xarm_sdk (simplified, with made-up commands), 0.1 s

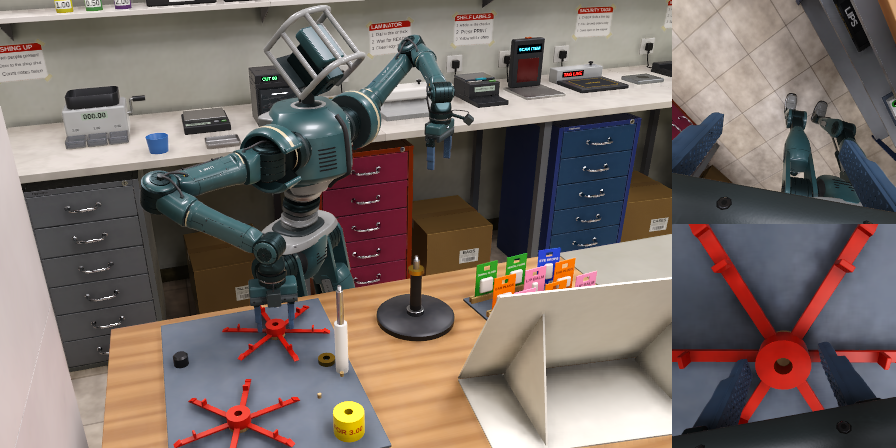R 232 -474 38, -1 0 -100, 75 66 -1, 64. L 328 257 244, 0 0 -100, 0 -100 0, 110. Base. Camera 1074 -1483 907, -49 76 -42, 85 53 -3
right.set_servo_cartesian([232.4, -473.6, 38.1, -179.4, -0.5, 131.1])
right.set_gripper_position(496)
left.set_servo_cartesian([327.9, 256.8, 244.5, 180.0, 0.0, 0.0])
left.set_gripper_position(850)
base.move(0.0, 0.0, 0.0)

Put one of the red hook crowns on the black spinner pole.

right.set_gripper_position(187)
left.set_servo_cartesian([327.9, 256.8, 244.3, 180.0, 0.0, 0.0])
base.move(0.1, 0.1, 0.0)
